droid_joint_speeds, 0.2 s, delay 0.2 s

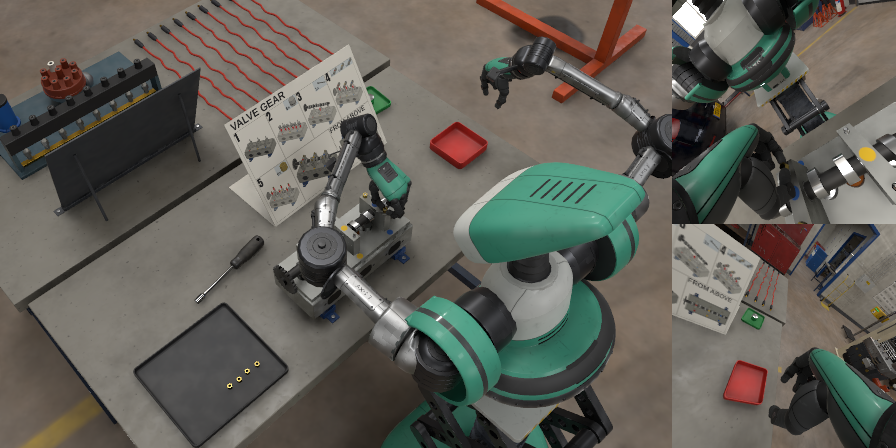R joints 125 87 -91 114 -102 85 -140, 472 -400 251, -1 0 -100, 97 -26 -1, 22, tips 15 21 124, 16 72 125, 6 44 74, -10 40 66, -21 39 60. L joints 102 11 -86 69 127 -110 -108, 431 -13 155, 0 0 -100, 100 10 0, 0, tips 18 -35 105, 19 -56 107, 6 -43 72, -10 -40 64, -21 -39 58. Torso joints 227. Base. Camera -257 697 1404, 47 -38 -80, -65 -76 -2

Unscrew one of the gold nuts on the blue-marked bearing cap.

[0.00, -0.01, 0.00, 0.01, 0.00, 0.01, 0.01, 0.77, 0.000, 0.000, 0.000, 0.000, 0.000, 0.000, 0.000, 0.000, 0.000, 0.000, 0.000, 0.000, 0.000, 0.000, 0.000, -0.08, 0.45, 0.11, 0.42, 0.08, 0.68, 1.10, 1.00, 0.000, 0.000, 0.000, 0.000, 0.000, 0.000, 0.000, 0.000, -0.005, 0.000, 0.000, -0.007, 0.000, -0.003, -0.006, 0.000, 0.000, 0.000, 0.00]
